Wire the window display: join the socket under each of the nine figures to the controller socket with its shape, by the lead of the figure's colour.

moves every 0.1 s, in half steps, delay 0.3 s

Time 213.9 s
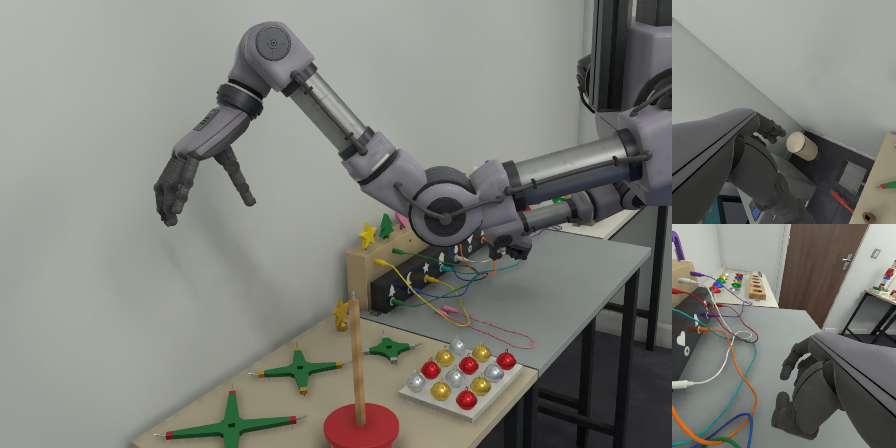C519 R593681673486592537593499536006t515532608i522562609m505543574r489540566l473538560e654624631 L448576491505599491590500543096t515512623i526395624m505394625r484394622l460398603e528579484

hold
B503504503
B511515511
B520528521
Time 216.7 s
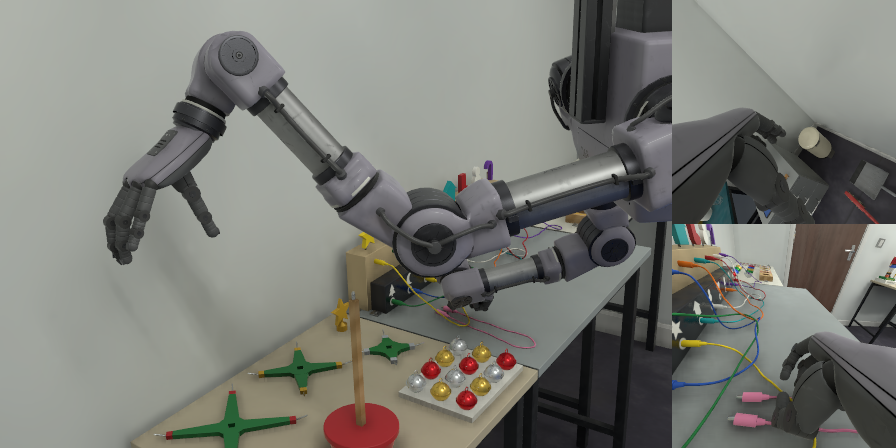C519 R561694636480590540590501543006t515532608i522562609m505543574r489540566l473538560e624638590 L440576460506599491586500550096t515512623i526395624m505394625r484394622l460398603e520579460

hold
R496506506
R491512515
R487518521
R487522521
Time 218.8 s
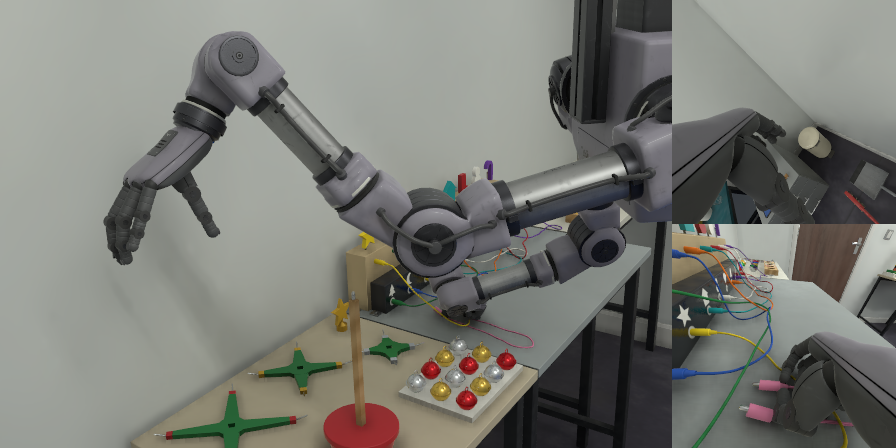C519 R557701641478589540590503544000t516536608i522558609m505543574r489540566l473538560e620638592 L440576460506599491586499550096t515512623i526395624m505394625r484394622l460398603e520579460

Rt500505498i500494497m500500497r500500497l500500497
R500508500t500508497i499492496
R500502500t501511495i499489494m500500497r500500497
R503492501t501511495i499490493m500500497r500500497l500500498
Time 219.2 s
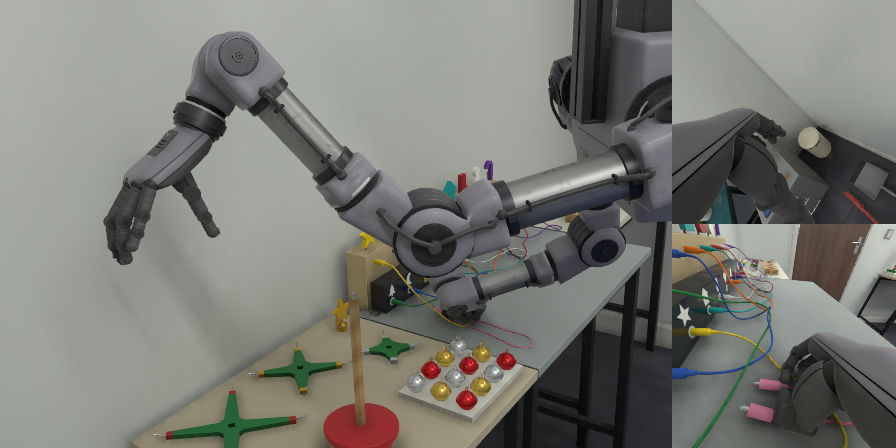C519 R557701641477589540590503544000t516536608i522556610m505543574r489540566l473538559e620638592 L440576460506599491586499550096t515512623i526395624m505394625r484394622l460398603e520579460

R502470504i499490494m500500497r500500497l500500498
R499450509t502506498i500493496m500500497r500500497l500500498
R496432517499500498500t502503499i500496498m500500497r500501497l500500498
R492422527i500496498m500500497l500501498
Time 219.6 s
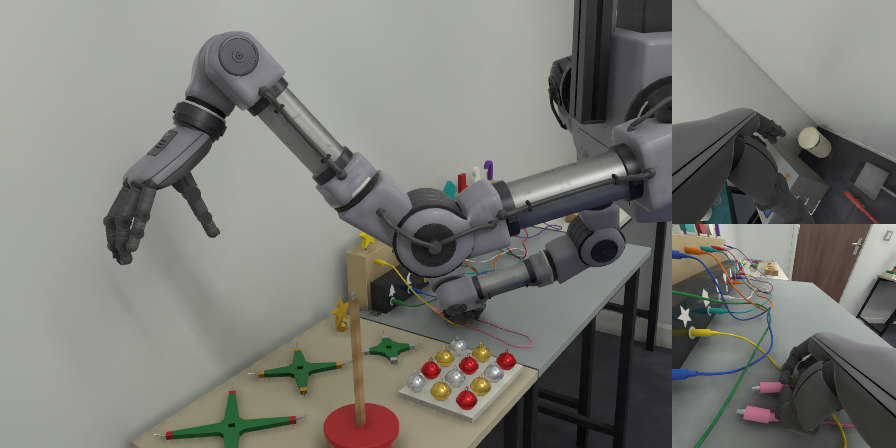C519 R557700641478589540590503544000t514539607i521554609m505543570r489540562l473538556e620638592 L440576460506599491586499550096t515512623i526395624m505394625r484394622l460398603e520579460

R490418548t502505498i500495497m500500497r500501498l500501498
R489424567497502499500t502506498i500494497m500500497r500501498l500501498
R489440589t502505498i500495497m500501498l500501498
R489458598495500498500m500501498r500501499
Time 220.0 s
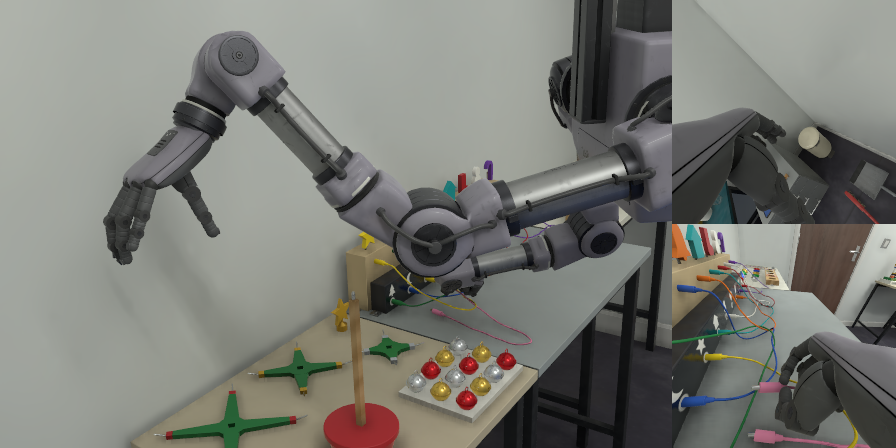C519 R556686645479589539590502544000t515539607i521554609m505543566r488541558l473538553e622636598 L440576460506599491586499550096t515512623i526395624m505394625r484394622l460398603e520579460

R489472593494500496500m500501499r500501499l500501499
R486478582492502497500r500501499
R485486563490502496500
R484492544490502496500t502506498i500494497
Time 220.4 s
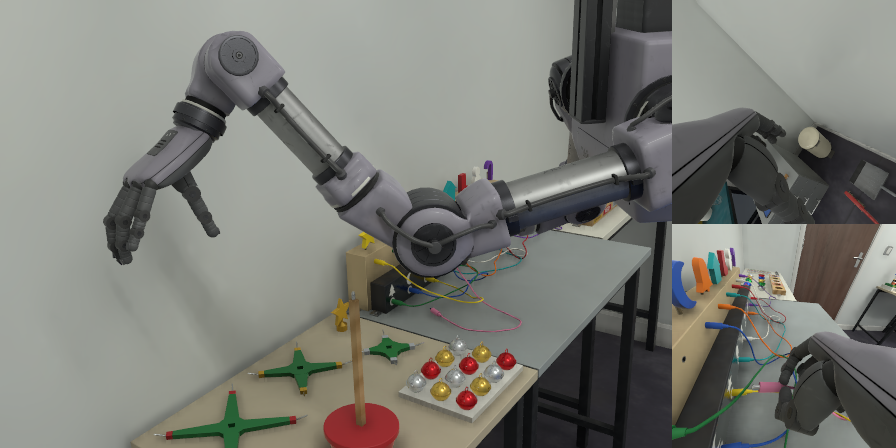C519 R554675663480591537590502543000t515539608i521554609m505544563r488542556l472539551e621626621 L440576460506599491586499550096t515512623i526395624m505394625r484394622l460398603e520579460

R486498528490502496500t502504498i500495497
R489500520490502496500
R491498515490500496500t501505498
R492498512490500496500
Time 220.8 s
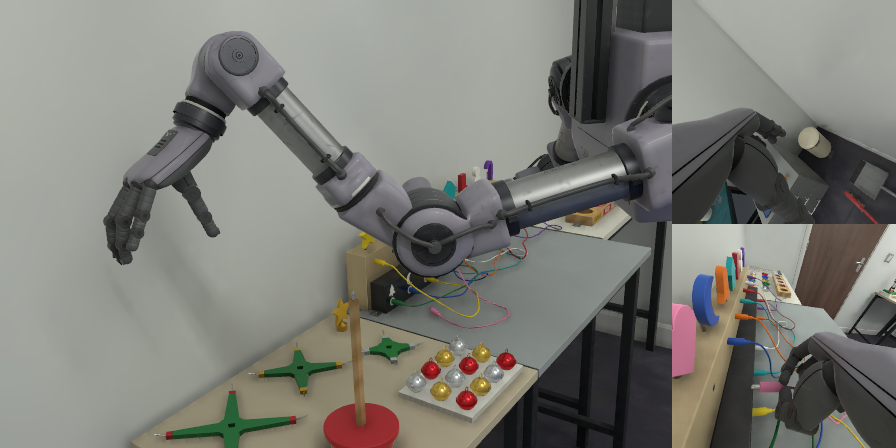C519 R551672675483594531591502541000t515539608i521554609m505545563r488543556l472540551e616616634 L440576460506599491586499550096t515512623i526395624m505394625r484394622l460398603e520579460

R494500507490502496500
R493502505490502498500
R492502508492500497500
R490502508495500498500
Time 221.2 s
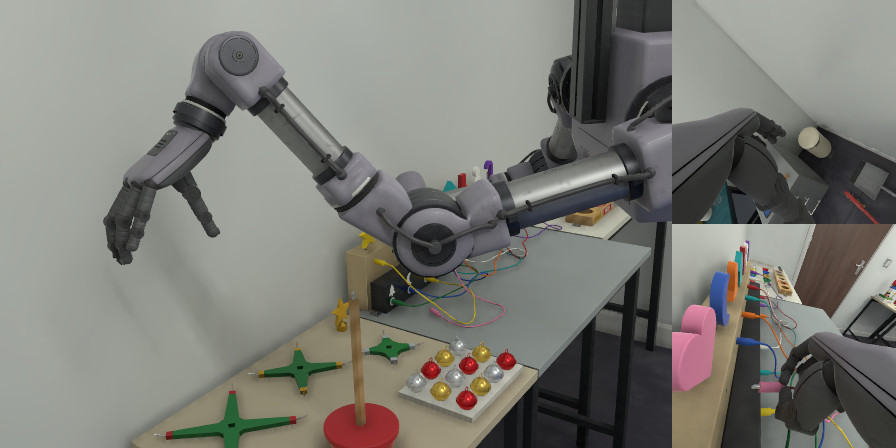C519 R549672677486596524591503541000t514539608i521553609m505545563r488543556l472540551e611614636 L440576460506599491586499550096t515512623i526395624m505394625r484394622l460398603e520579460

R490500506
R493500505499500498500
hold
hold
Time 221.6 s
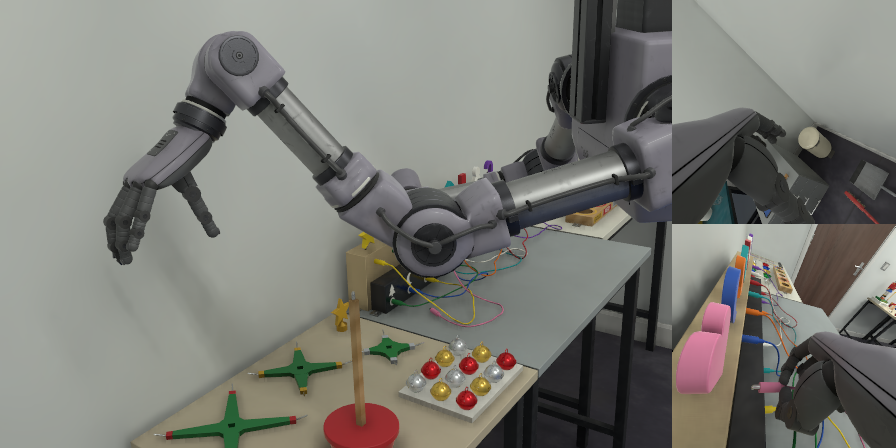C519 R548672679488597519592503540000t514539608i521553609m505545563r488543556l472540551e608614636 L440576460506599491586499550096t515512623i526395624m505394625r484394622l460398603e520579460

hold
R496502502500502500500
R493502503
R491502504501502502500
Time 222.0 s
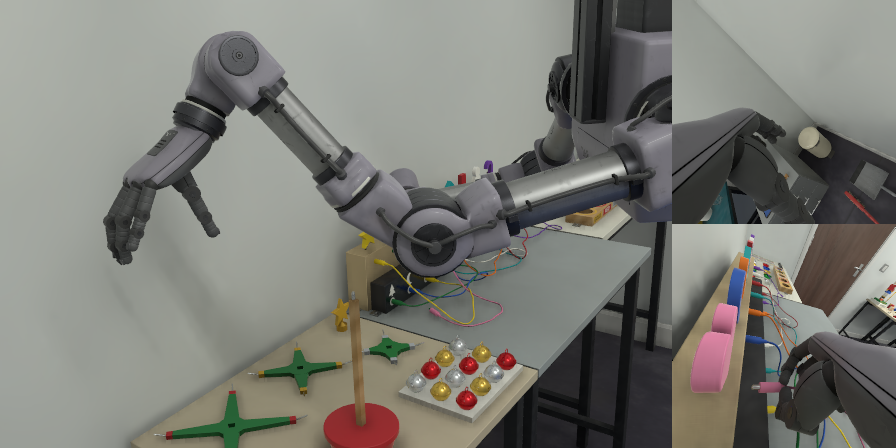C519 R547672679489598519592502540000t514539608i521553609m505545563r488543556l472540551e606615636 L440576460506599491586499550096t515512623i526395624m505394625r484394622l460398603e520579460

R492502506501502502500
R492502508
R490500506
R490498506
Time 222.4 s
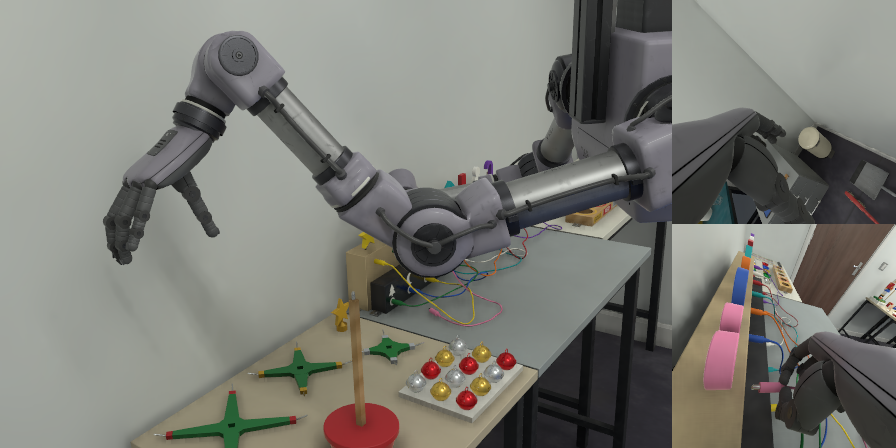C519 R546673680489598519592503539000t514539608i521553609m505545563r488543556l472540551e605616635 L440576460506599491586500550096t515512623i526395624m505394625r484394622l460398603e520579460

R492500506
R496498506
R493496505
R487492510t502506498i499494497
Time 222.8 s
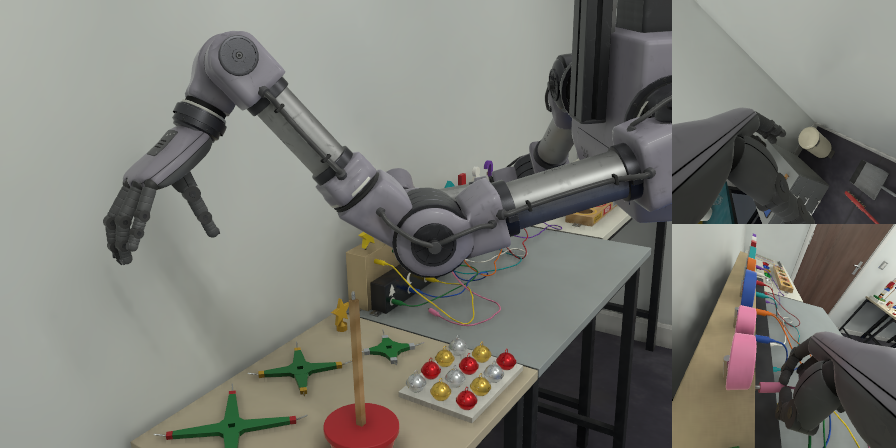C519 R544673681489598519592503538000t514539608i521554609m505545563r488543556l472540551e602617634 L440576460506599491586500550096t515512623i526395624m505394625r484394622l460398603e520579460

R479492511t503507497i500492496
R474492515i499491495
R472492516t504508496i499489493
R473490518t504508495i499488492
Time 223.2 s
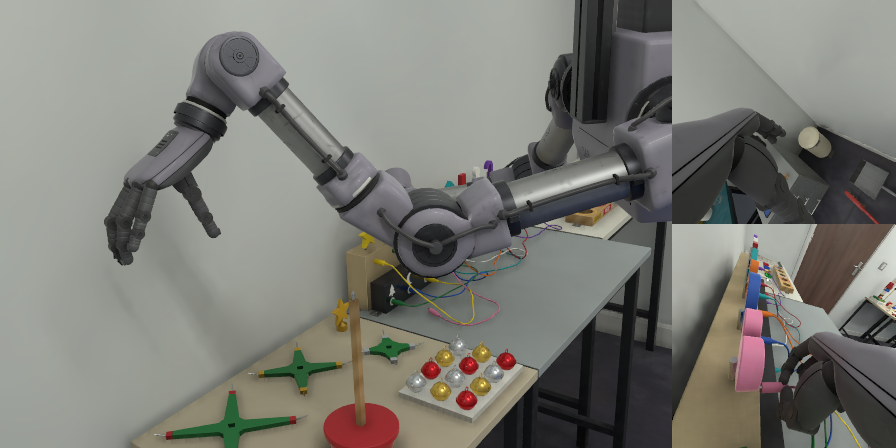C519 R543673682489598519592503538000t513540608i522554610m505545563r488543556l472540551e601617634 L440576460506599491586499550096t515512623i526395624m505394625r484394622l460398603e520579460

R476492514t504509495i499487492
hold
R479490513
R493494505
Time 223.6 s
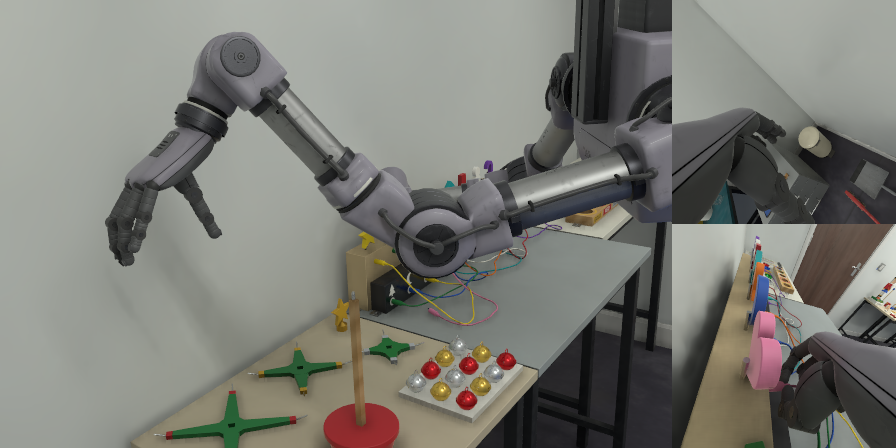C519 R541672683490598519593502538000t512542607i522555610m505545563r488543556l472540551e597618632 L440577460506599491586499550096t515512623i526395624m505394625r484394622l460398603e520579460

R506498500
R506500498
R504500498
hold
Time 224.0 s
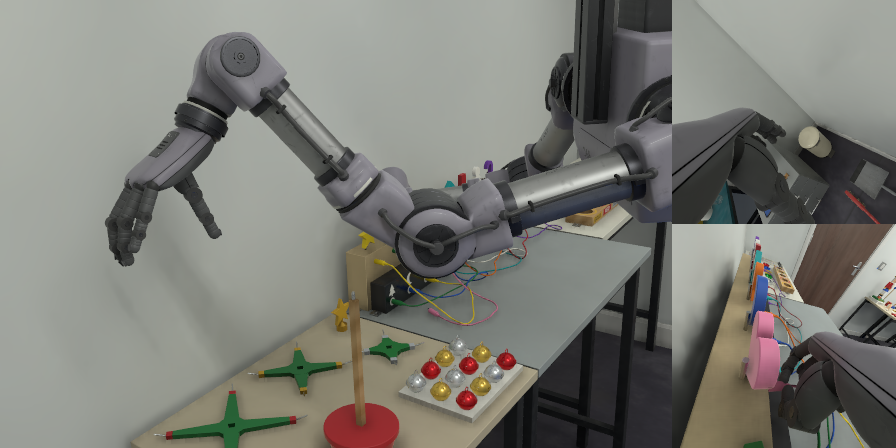C519 R541672683489597519592503538000t513542607i522555610m505545563r488543556l472540551e597618633 L440576460506599491586499550096t515512623i526395624m505394625r484394622l460398603e520579460

hold
R503500497t504508496i499489493m500500501r500500501
R508500494t503501498i500496496m500499505r500499504l500499503
R514498488t502494501i500505499m500499509r500497507l500500506
R524496479t502492501i501508500m500501508r500499506l501498508
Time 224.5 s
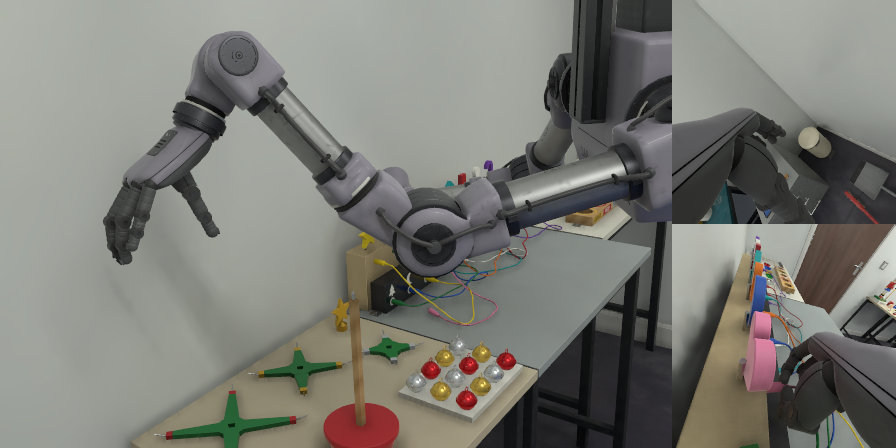C519 R542672683489597519592503538000t513541607i521554610m505545563r488543556l472540551e599617633 L440576460506599491586499551096t515512623i526395624m505394625r484394622l460398603e520579460

R532488467503500501500t501492501i501509501m500500506r500499506
R532482458503500503500t500495500i500504500m500500504r500500504
R526486437503496507500i500501500m500499502
R517494417503490512500
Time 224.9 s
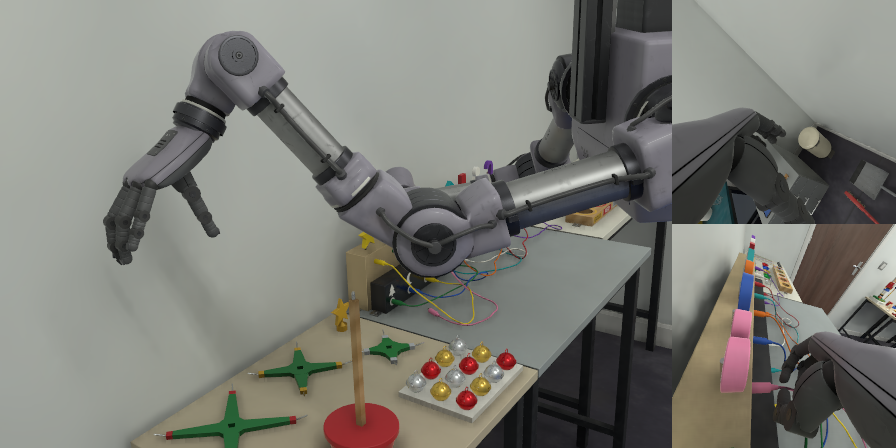C519 R545672680489597519592503538003t516534608i522559609m505544571r489541562l473538558e603616635 L440576460506599491586499550096t515512623i526395624m505394625r484394622l460398603e520579460

R510504400505486517500
R505510394509488522500
R502514391516494524500t500501500
R503520393521500519500
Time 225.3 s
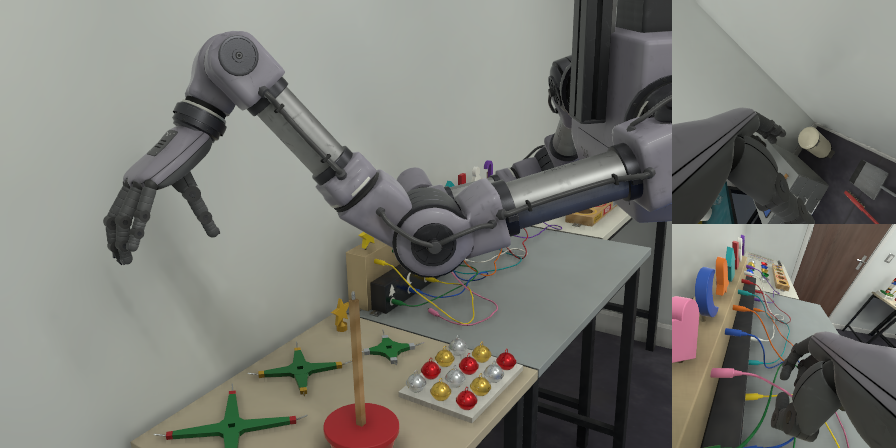C519 R550669666482596522590507543007t516531608i522562610m505544574r489540566l473538559e615612637 L440576460506599491586499550096t515512623i526395624m505394625r484394622l460398603e520579460

R500538400519508505500
R497556415516514491500
R492572440506518484500
R492576466500518485500
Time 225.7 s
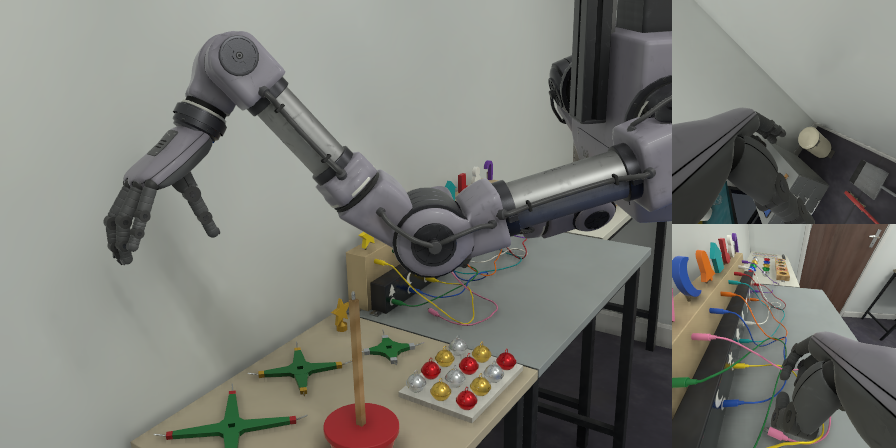C519 R550672645468589532587515547007t516531608i522562610m505544574r489540566l473538559e624628616 L440576460506599491586499550096t515512623i526395624m505394625r484394622l460398603e520579460

R496570484499516487500
R498558490501510493500
R501542491504506498500
R502530495
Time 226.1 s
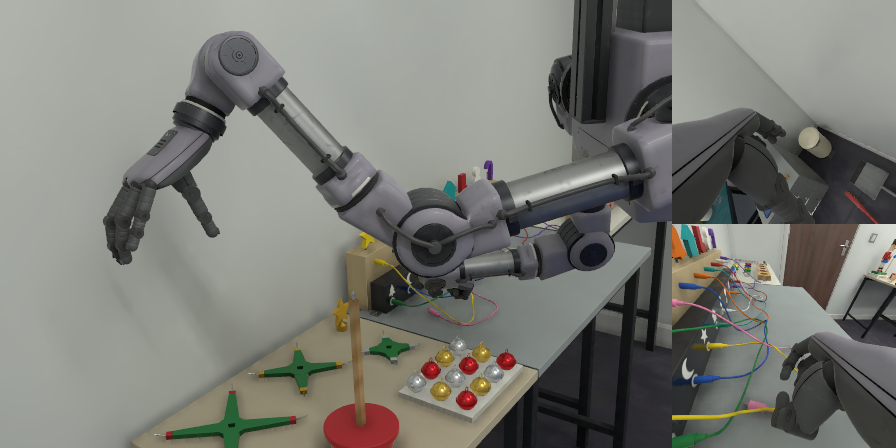C519 R550686634481590539593504537006t516532608i522562610m505544574r489540566l473538559e615639590 L440576460506599491586500550096t515512623i526395624m505394625r484394622l460398603e520579460

R501516497503502501500
R499510498
R499504498501500502500
hold
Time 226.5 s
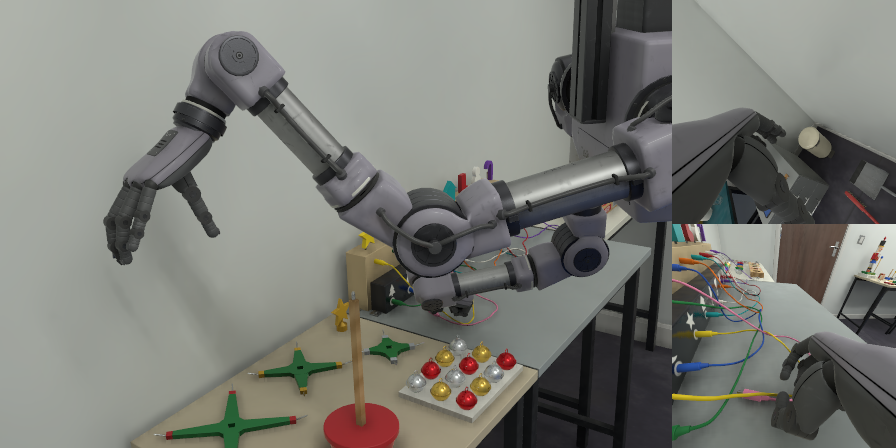C519 R550695633484590541594502533006t516532608i522562610m505544574r489540566l473538559e611641586 L440576460506599491586499550096t515512623i526395624m505394625r484394622l460398603e520579460

R501500502
hold
hold
hold
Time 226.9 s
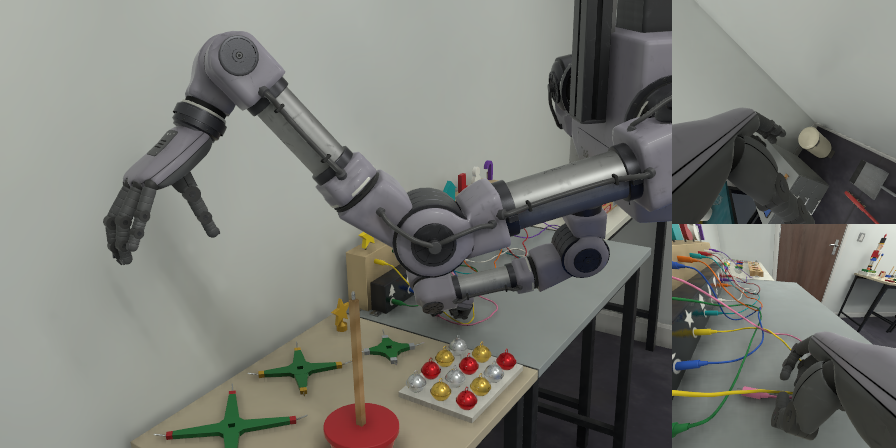C519 R550695633483589542594502533006t516532608i522562610m505544574r489540566l473538559e610641585 L440576460506599491586499550096t515512623i526395624m505394625r484394622l460398603e520579460

R506492504
R511490511
R516500522
R512514530500498500500
R507520527
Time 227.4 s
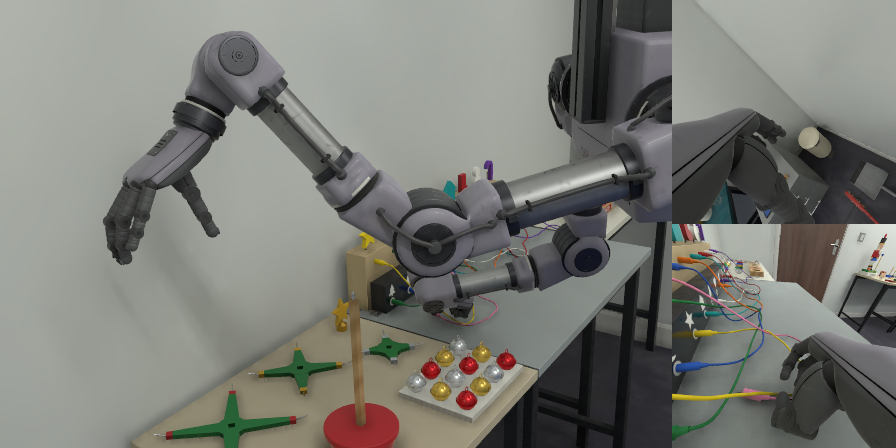C519 R551694633483589542594502533006t516532608i522562610m505544574r489540566l473538559e611641586 L440576460506599491586500550096t515512623i526395624m505394625r484394622l460398603e520579460

R498520516
R492516506
R486514502500498500500
R482510499
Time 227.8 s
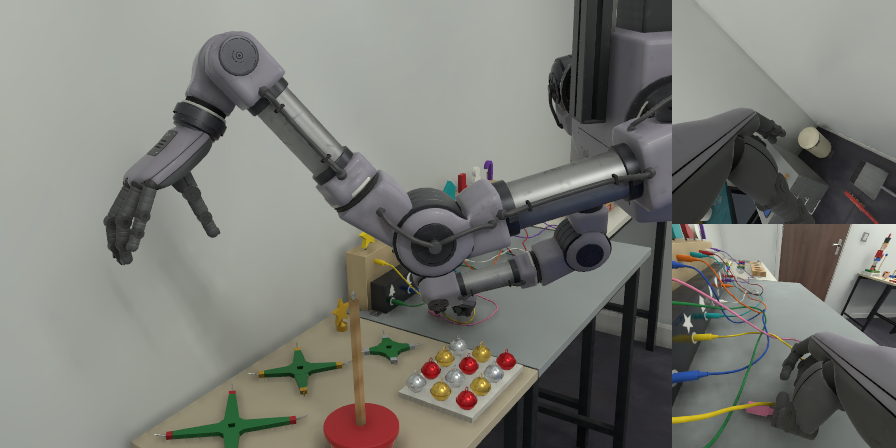C519 R553697639483589542594502534006t516532608i522562610m505544574r489540566l473538559e613640590 L440576460506599491586499550096t515512623i526395624m505394625r484394622l460398603e520579460

R481508495
R480508493
R484508494499498498500t500499501
R490506496
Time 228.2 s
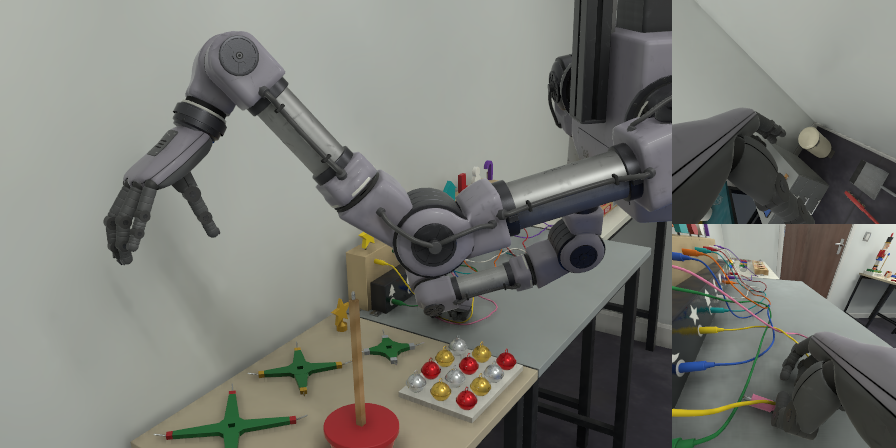C519 R550700639483589542594502534006t516532608i522562610m505544574r489540566l473538559e610640590 L440576460506599491586499550096t515512623i526395624m505394625r484394622l460398603e520579460

R494506496
Rt499496502
hold
R497504499t498494503
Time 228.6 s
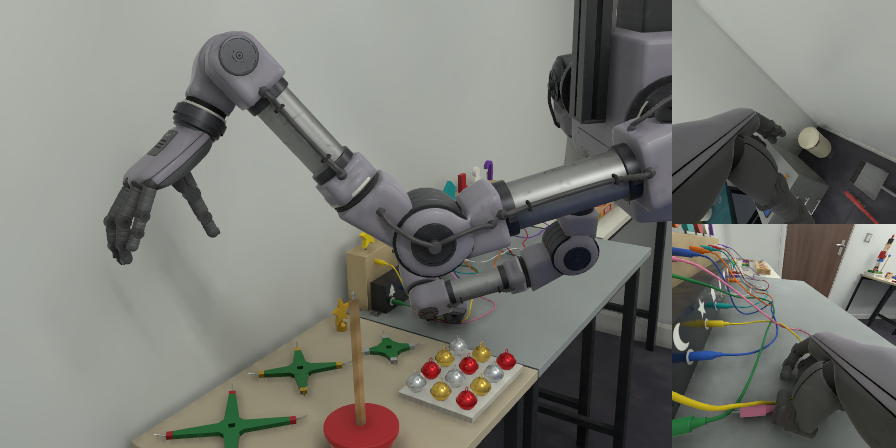C519 R547701638483590541594501535004t516534607i522562610m505544574r489540566l473538559e606640588 L440576460506599491586499550096t515512623i526395624m505394625r484394622l460398603e520579460

Rt497493503
Rt497493504
Rt497492504
Rt497491504
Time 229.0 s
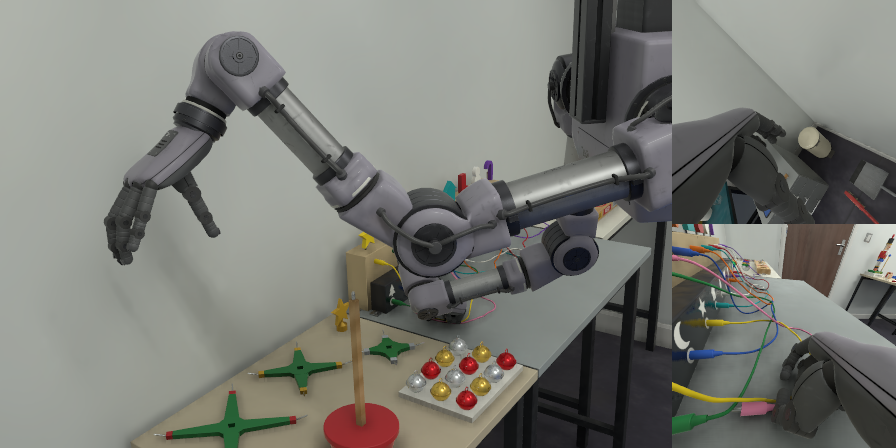C519 R547701638483590541594501535003t517535606i522562610m505544574r489540566l473538559e606640588 L440576460506599491586499550096t515512623i526395624m505394625r484394622l460398603e520579460

Rt497491504
Rt497491504
Rt497491505
Rt497490505
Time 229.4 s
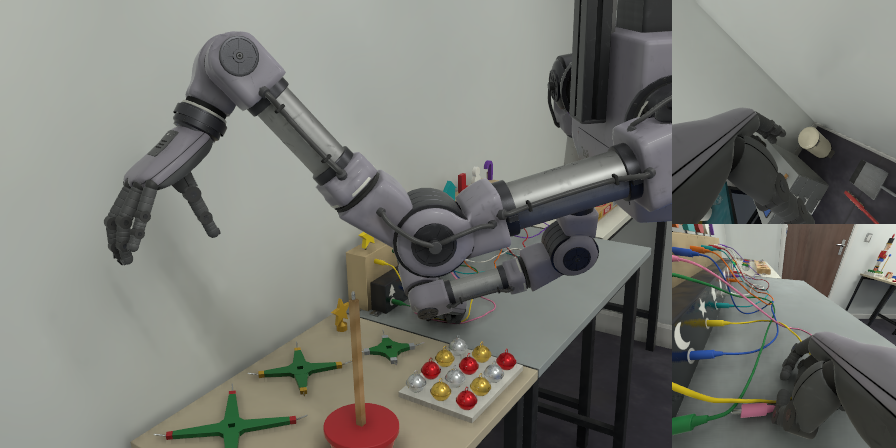C519 R547701638483589541594502535004t516534607i522562610m505544574r489540566l473538559e606640588 L440576460506599491586499550096t515512623i526395624m505394625r484394622l460398603e520579460

hold
R498502496
R500498496t497490504
R502492495502498499500
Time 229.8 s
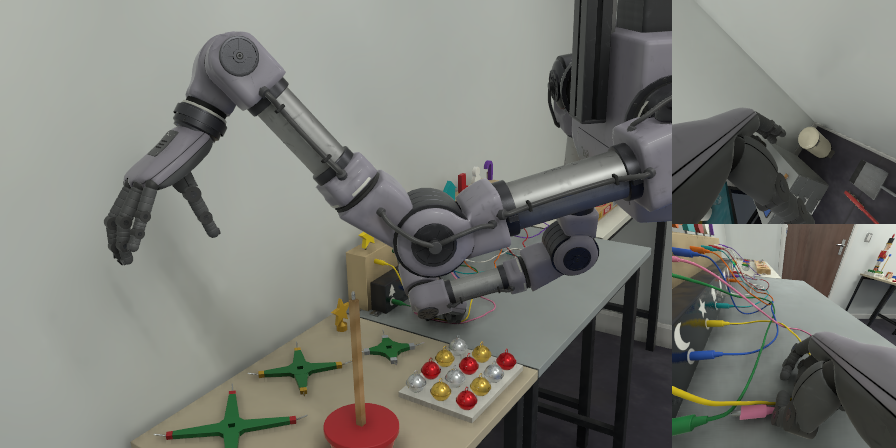C519 R547701638483589541594502535005t516533608i522562610m505544574r489540566l473538559e606640588 L440576460506599491586499550096t515512623i526395624m505394625r484394622l460398603e520579460

R506484493502494499500
R507478491500494500500t498497501
R506476489500494500500t501505498
R498478479500494500500t502508497
